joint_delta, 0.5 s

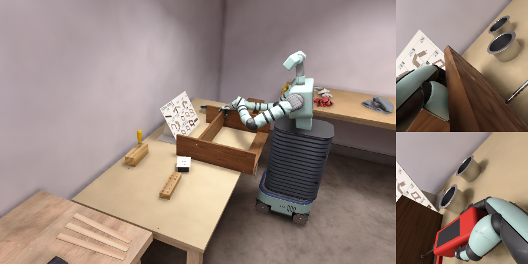R joints 34 21 -10 74 102 -45 47, 620 -101 774, 9 100 -2, 93 -9 -36, 34, tips -3 17 102, 18 60 105, 5 66 106. L joints 58 36 -44 100 43 -92 87, 619 103 826, 21 -1 -98, -98 1 -21, 17, tips 11 -22 104, 18 -52 106, 4 -52 106. Torso joints 173. Base. Camera 48 2126 1787, 32 -82 -47, -92 -38 4

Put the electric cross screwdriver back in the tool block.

R491528520503540470501486t510525494i499490497m500487497 L498502499502495498501530t502515500i500483499m499485500 B500500500
